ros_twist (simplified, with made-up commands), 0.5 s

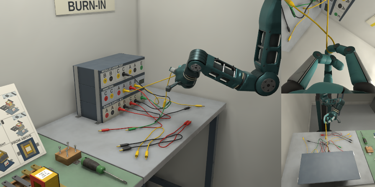R 436 -2 1104, 71 -68 -16, 12 -12 99, 11, tips 0 30 106, 6 3 146, -5 3 147. Base. Camera -129 1079 1441, 55 -77 -34, -82 -58 -1

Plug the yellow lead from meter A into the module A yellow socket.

twist: {linear: {x: -0.079, y: -0.047, z: -0.055}, angular: {x: -0.04, y: -0.03, z: -0.27}}
gripper: {position: 0.024}
thumb: {thumb_x: 0.000, thumb_y: 0.000, thumb_z: 0.000}
index: {index_x: 0.000, index_y: 0.000, index_z: 0.000}
middle: {middle_x: 0.000, middle_y: 0.000, middle_z: 0.000}
cmd_vel: {linear: {x: 0.000, y: 0.000}, angular: {z: 0.000}}
